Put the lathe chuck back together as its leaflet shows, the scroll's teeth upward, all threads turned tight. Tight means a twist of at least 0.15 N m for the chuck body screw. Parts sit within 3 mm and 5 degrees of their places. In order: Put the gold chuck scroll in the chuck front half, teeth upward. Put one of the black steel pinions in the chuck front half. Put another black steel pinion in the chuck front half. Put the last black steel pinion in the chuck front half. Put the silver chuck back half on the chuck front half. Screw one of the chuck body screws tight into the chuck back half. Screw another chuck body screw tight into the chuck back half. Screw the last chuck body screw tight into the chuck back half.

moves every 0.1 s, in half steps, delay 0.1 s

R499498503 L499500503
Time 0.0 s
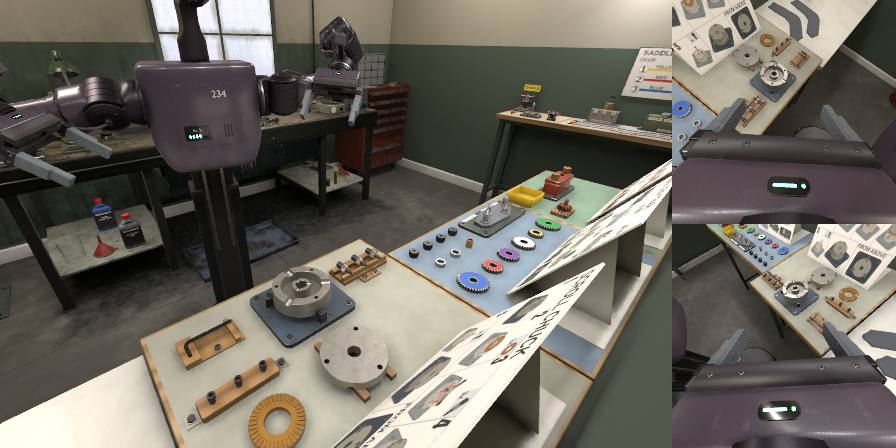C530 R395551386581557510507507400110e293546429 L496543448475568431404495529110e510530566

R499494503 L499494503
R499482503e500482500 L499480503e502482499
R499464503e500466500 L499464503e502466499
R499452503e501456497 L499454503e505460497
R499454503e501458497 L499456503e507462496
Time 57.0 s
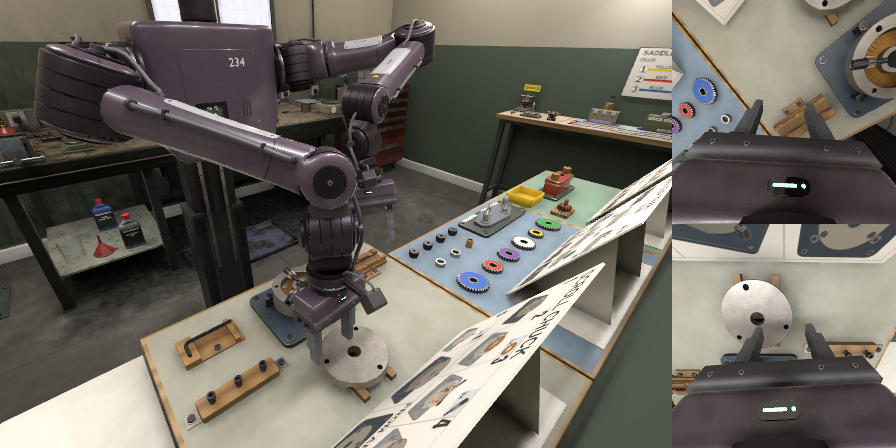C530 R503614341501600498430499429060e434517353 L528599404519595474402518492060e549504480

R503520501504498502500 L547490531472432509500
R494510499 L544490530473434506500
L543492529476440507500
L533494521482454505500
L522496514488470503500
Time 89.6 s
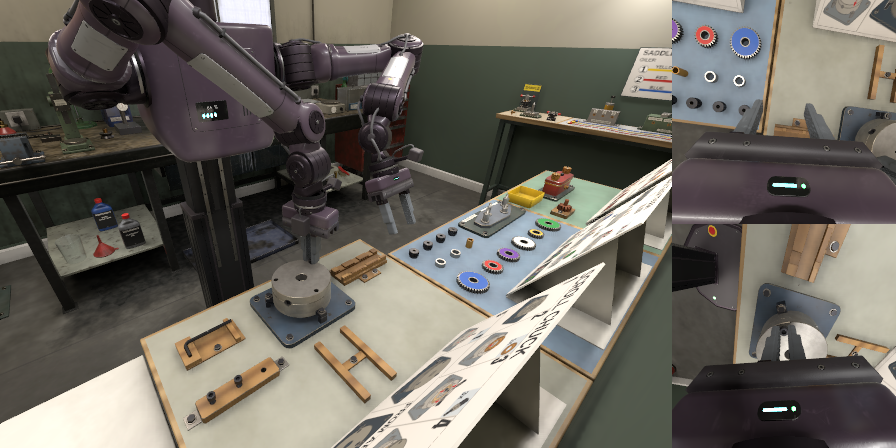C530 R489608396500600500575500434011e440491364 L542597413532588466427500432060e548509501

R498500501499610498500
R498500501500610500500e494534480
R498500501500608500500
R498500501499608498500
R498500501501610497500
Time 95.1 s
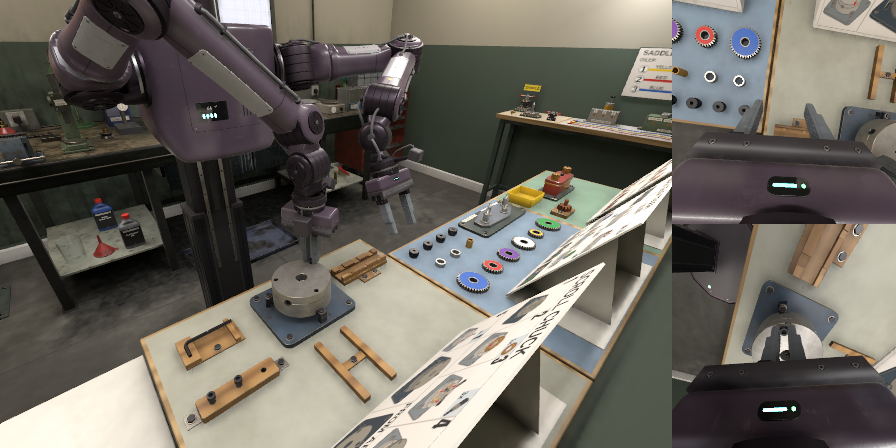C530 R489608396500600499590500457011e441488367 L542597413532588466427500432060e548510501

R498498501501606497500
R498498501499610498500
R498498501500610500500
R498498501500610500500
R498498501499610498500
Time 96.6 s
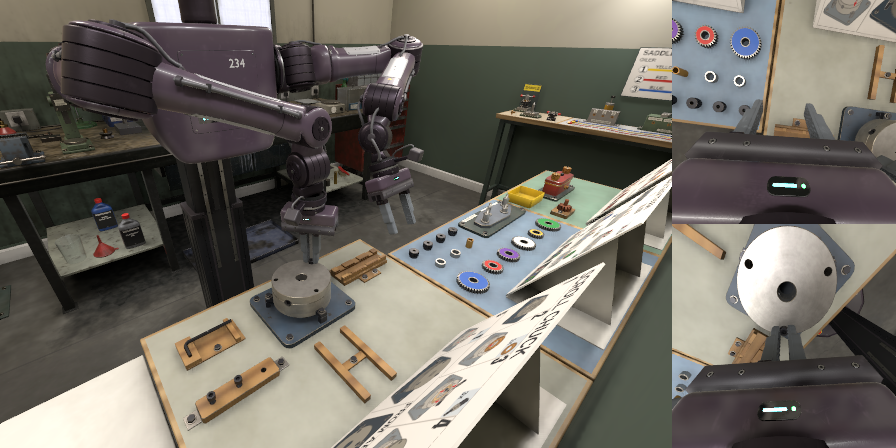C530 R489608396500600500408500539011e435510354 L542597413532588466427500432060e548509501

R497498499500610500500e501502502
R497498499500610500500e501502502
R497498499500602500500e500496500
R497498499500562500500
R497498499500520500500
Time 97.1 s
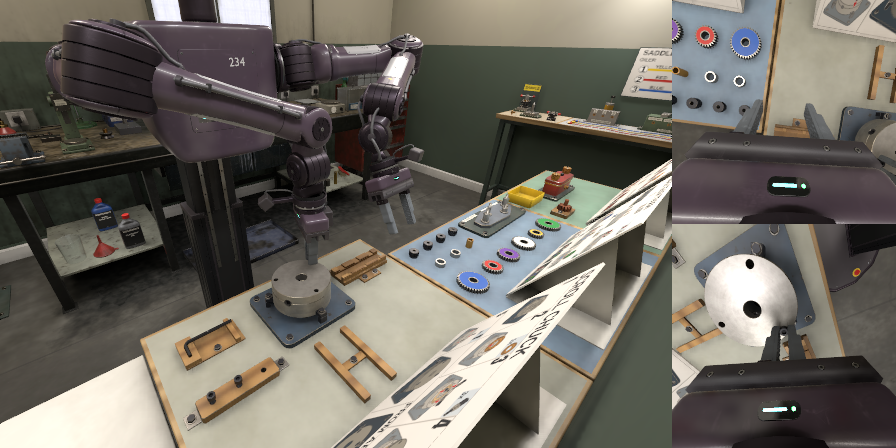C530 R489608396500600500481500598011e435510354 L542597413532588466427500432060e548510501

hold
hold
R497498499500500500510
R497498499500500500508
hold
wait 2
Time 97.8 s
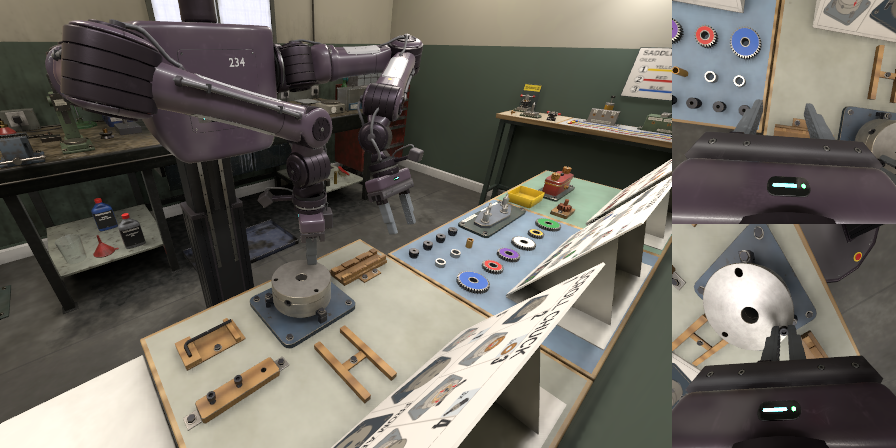C530 R489608396500600500485500599021e435510354 L542597413532588466427500432060e548510501

hold
R497500502500476500500
R497500502500430500500
R496498501499400498500
R497498499499392498500e509466513
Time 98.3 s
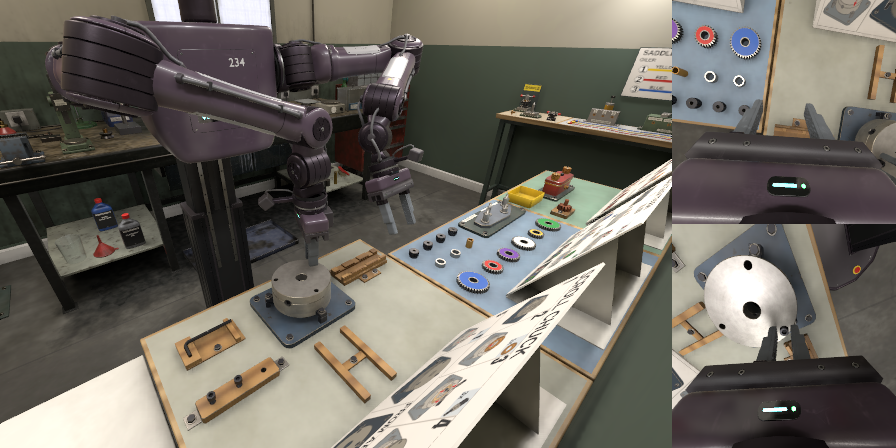C530 R489608396500600500461500592019e436508355 L542597413532588466427500432060e548510501

R497498499500390500500
R497498502500390500500
R496500501500392500500e511466519
R497498499500392500500
R498498501500390500500
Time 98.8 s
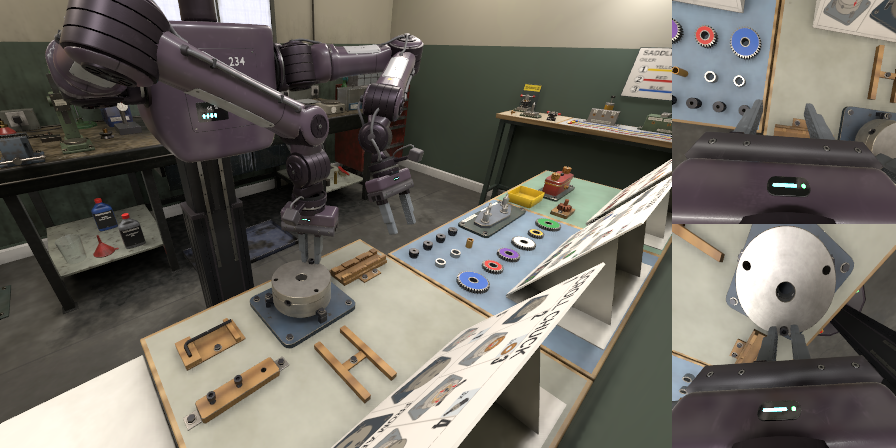C530 R489608396500600500400500502019e438497360 L542597413532588466427500432060e548509501

R498498501500390500500e508466523
R497498499500392500500
R497498499500392500500
R496498501500390500500
R496498501500390500500e507482517
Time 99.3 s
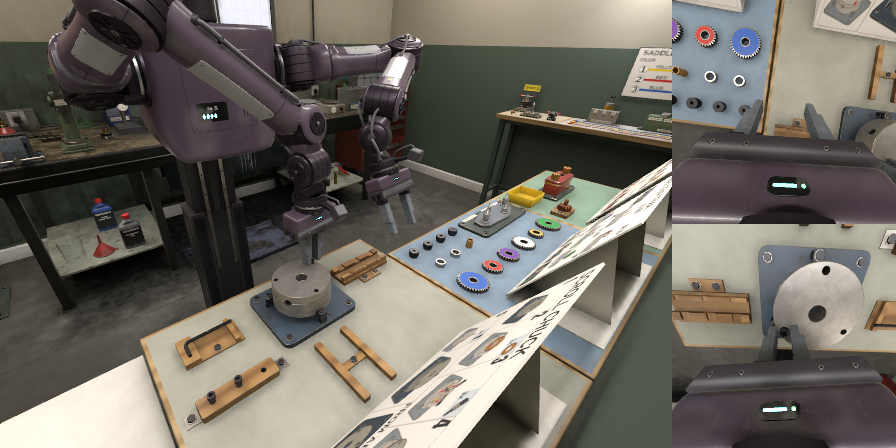C530 R489608396500600500448500415019e441488367 L542597413532588466427500432060e548510501

R497500499502392499500e501498502
R497500499502392499500e501500502
R497500499500390500500e502500503
R497498502500390500500e502504499
R497498502500390500500e501506497
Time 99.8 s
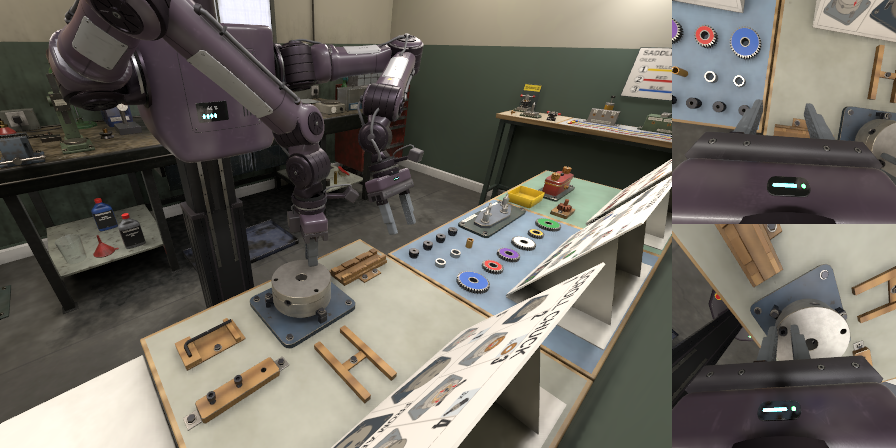C530 R489608396500600500548500412019e441487368 L542597413532588466427500432060e548510501

R498498501500390500500e503504501
R498498501500416500481
R497498499500462500500
R496500501500490500500
hold
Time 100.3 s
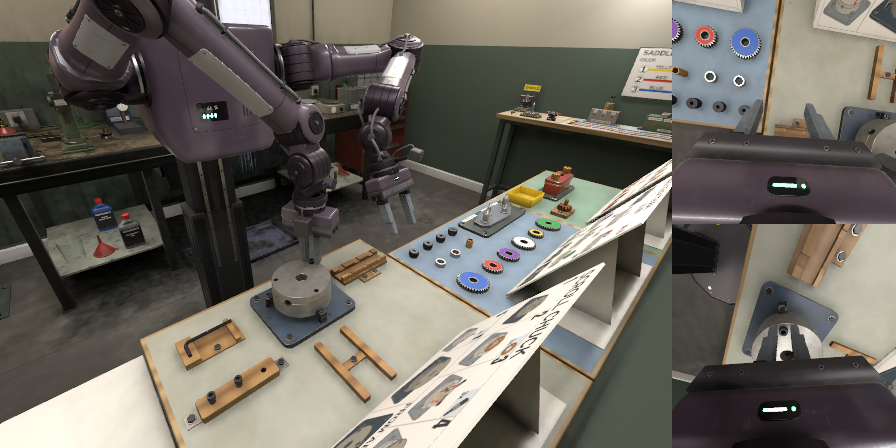C530 R489608396500600500593500464019e441486368 L542597413532588466427500432060e548510501

hold
hold
R497498499500526500500
R497498499499570498500
R497498499499600498500
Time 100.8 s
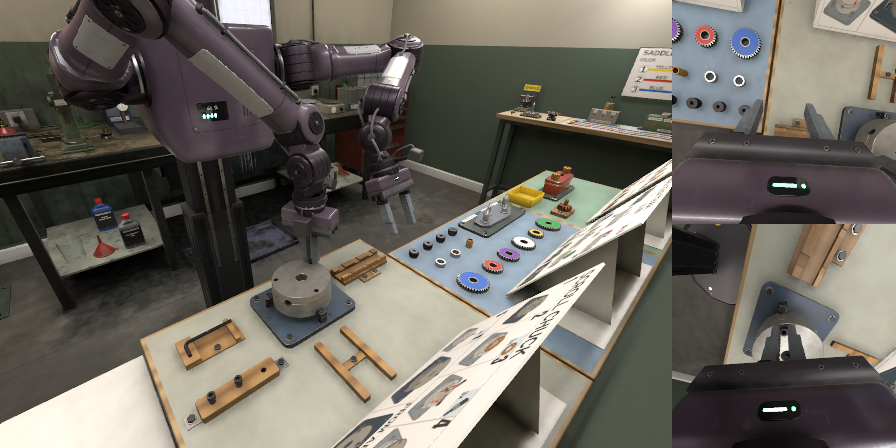C530 R489608396500600500587500450011e440489366 L542597413532588466427500432060e548510501

R497498499502608499500
R497498499502608499500
R497498499500610500500e495532482
R497498499500610500500
R497498499500610500500
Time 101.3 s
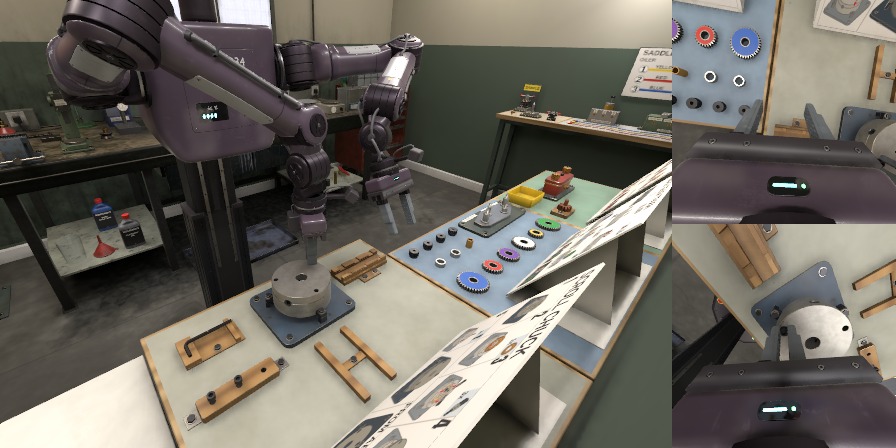C530 R489608396500600500502500400011e438498359 L542597413532588466427500432060e548510501

R497498499500610500500
R497498499500608500500
R497498499500608500500e496528491
R497498499500610500500
R497498499500610500500
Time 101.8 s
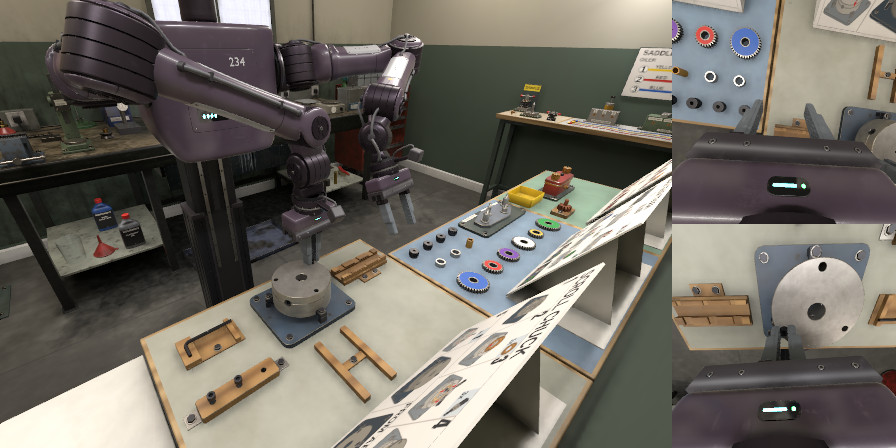C530 R489608396500600500414500448011e436507355 L542597413532588466427500432060e548510501

R497498499500608500500e498520497
R497498499500610500500e501504502
R497498499498610501500e504500502
R497498499498608501500e504498502
R497498499499608498500e501500502
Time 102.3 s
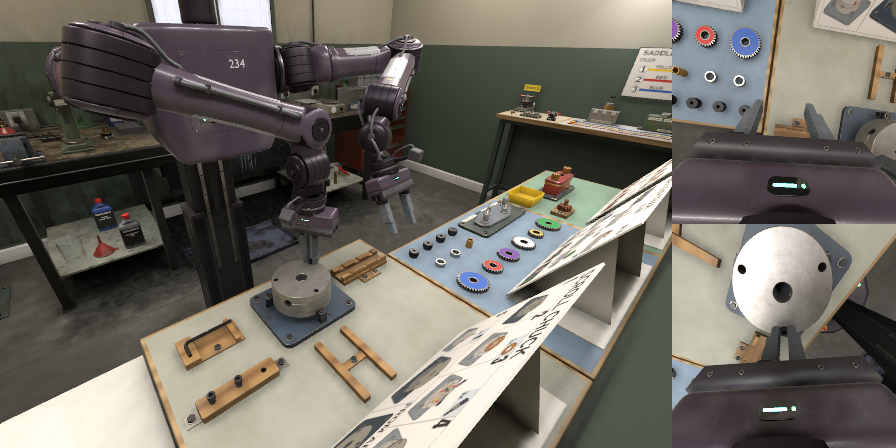C530 R489608396500600500413500549011e435510354 L542596413532588466427500432060e548510501

R497498499499610498500e500500500
R497498499500610500500e505500504
R497498499500584500500e506492506
R497498499500540500500
hold
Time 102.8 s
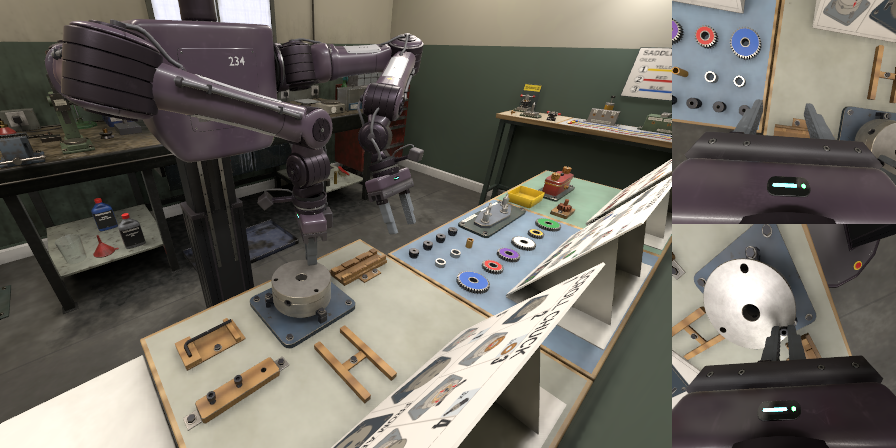C530 R489608396500600500483500599011e435509355 L542597413532588466427500432060e548510501

hold
R497498499500498500510
R497498499500498500508
hold
hold
hold
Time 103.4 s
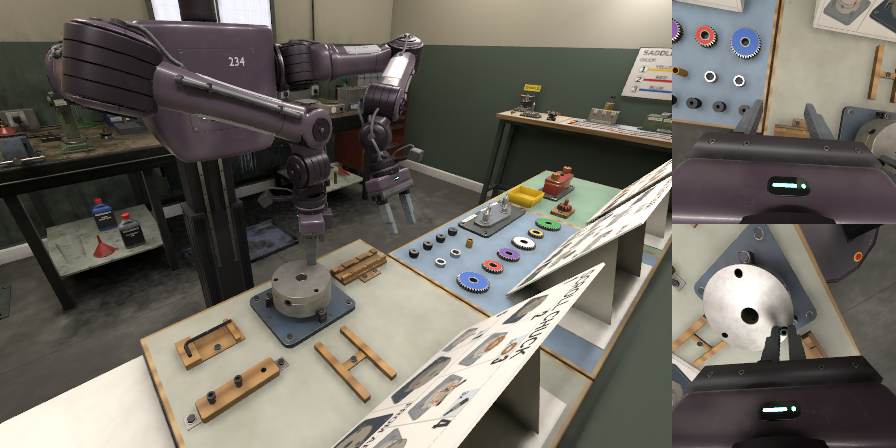C530 R489608396500600500485500599017e435509355 L542597413532588466427500432060e548510501

hold
R497500502500492500500
R497500502500454500500
R498498501500412500500e507470510
R498498501500394500500
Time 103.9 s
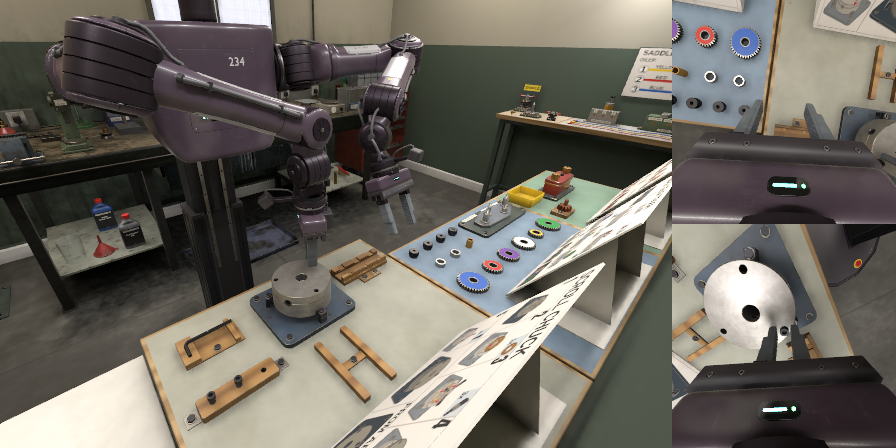C530 R489608396500600500461500592019e436506356 L542597413532588466427500432060e548510501

R496498501500392500500
R496498501500390500500e507466514
R497498499500390500500
R498498501500392500500
R498498501502390499500e509466521
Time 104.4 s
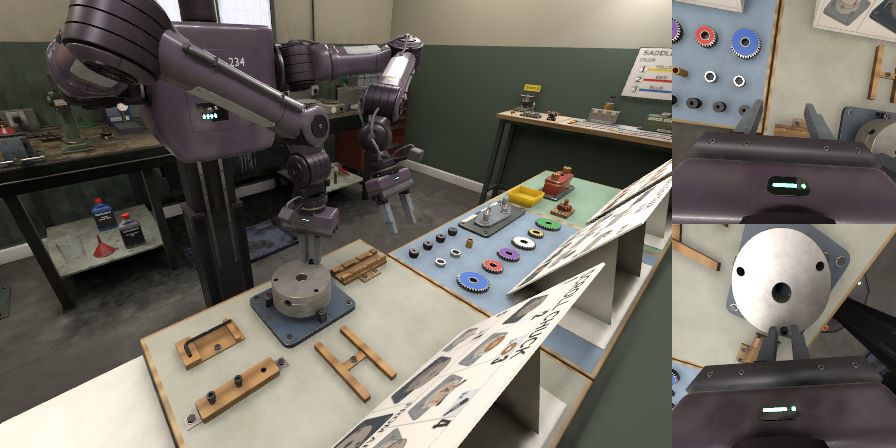C530 R489608396499600500401500513019e438497360 L542597413532588466427500432060e548510501

R497498499502390499500
R497498499499392498500
R496498501500392500500e510468529
R496498501500390500500
R497498502500390500500e504486514
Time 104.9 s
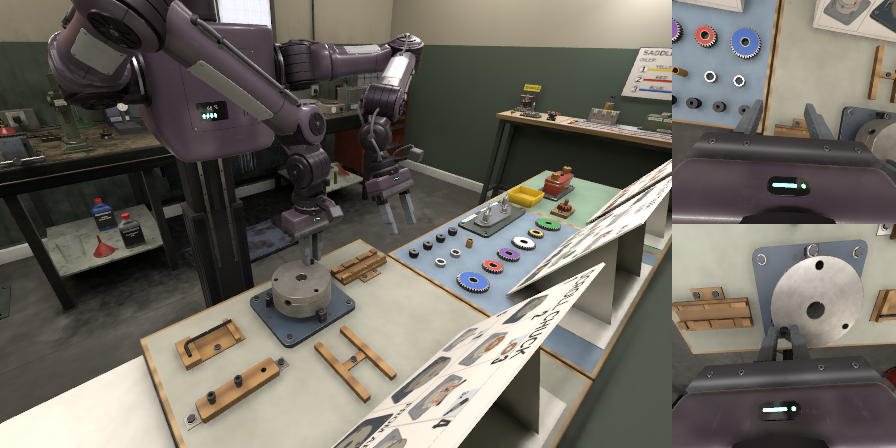C530 R489608396500600500439500421019e441487367 L542597413532588466427500432060e548510501

R497498499500392500500e502504499
R497500499500392500500e503502501
R497500499500390500500e502498503
R498498501500390500500e501504497
R497498502500390500500e499508496
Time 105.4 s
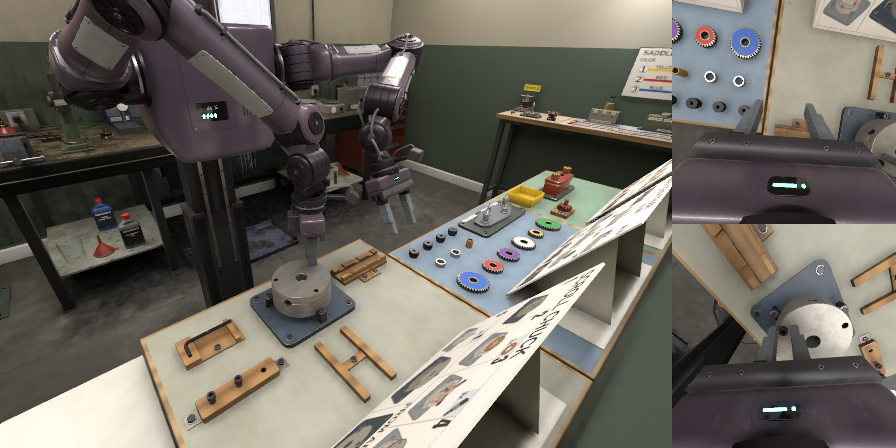C530 R489608396500600500539500408019e441487367 L542597413532588466427500432060e548510501

R497498499500390500500e501500502
R497498499500398500481e502504499
R498498501500438500500
hold
R497500499500496500500
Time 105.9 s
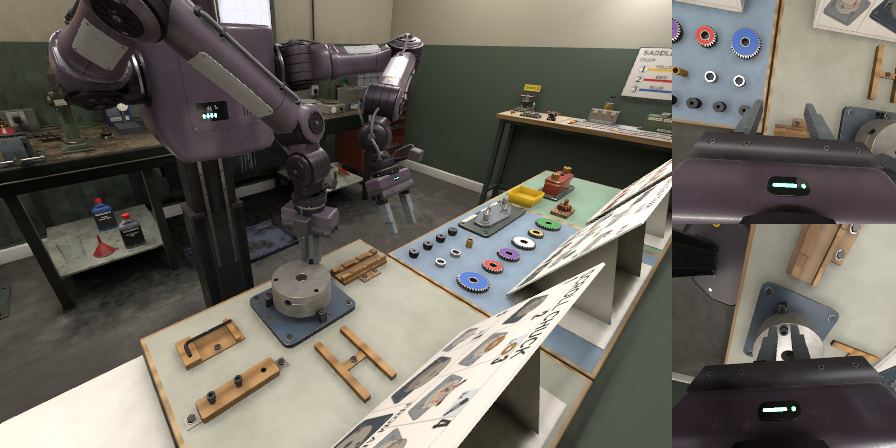C530 R489608396500600500593500464019e441487367 L542597413532588466427500432060e548510501

hold
hold
R497498499500508500500
R497498499500548500500
R497498499500590500500
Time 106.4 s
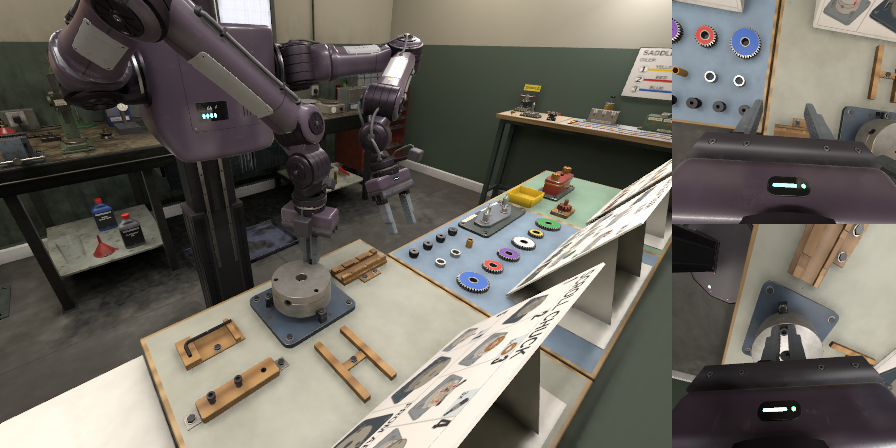C530 R489608396500600500593500462011e441488367 L542597413532588466427500432060e548510501

R497498499499606498500
R497498499499608498500
R497498499499610498500
R497498499501610497500
R497498499502608499500
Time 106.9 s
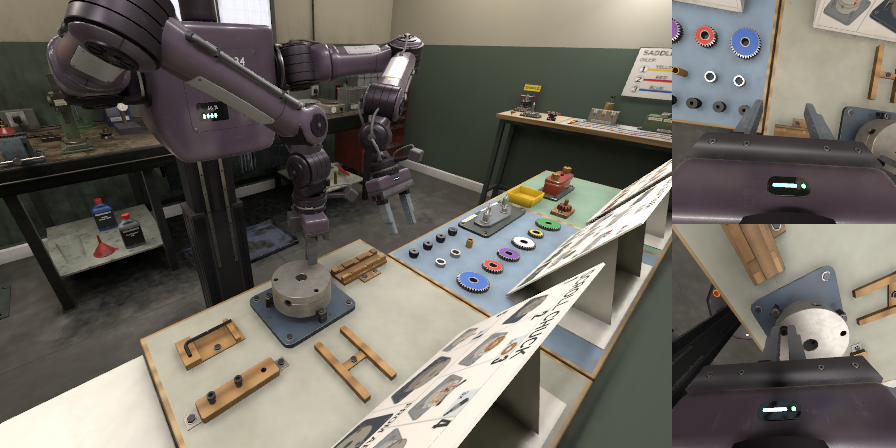C530 R489608396500600500522500402011e438497360 L542597413532588466427500432060e548510501

R497498499500608500500e498532489
R497498499500610500500
R497498499500610500500
R497498499500610500500
R497498499500610500500e496524493
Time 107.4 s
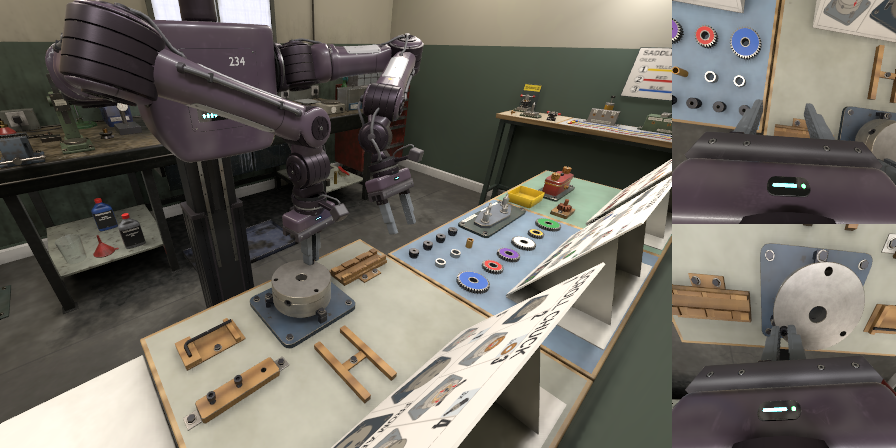C530 R489608396500600500420500440011e435509355 L542597413532588466427500432060e548509501

R497498499500610500500e500506500
R497498499498608501500e504506502
R497498499498608501500e505498504
R497498499499610498500e500498500
R497498499499610498500e501498502
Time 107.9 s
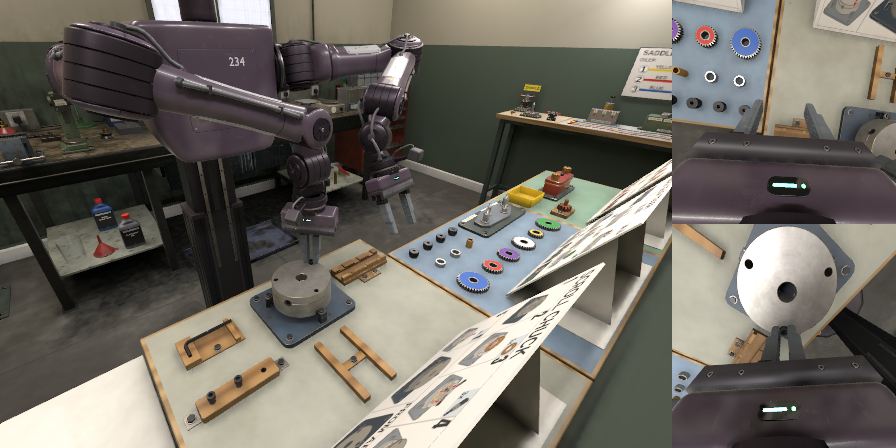C530 R489608396500600500408500539011e435510354 L542597413532588466427500432060e548510501

R497498499500604500500e500502500
R497498499500578500500
R497498499500550500500e505498504
R497498499500538500500e507484507
R497498499500534500500
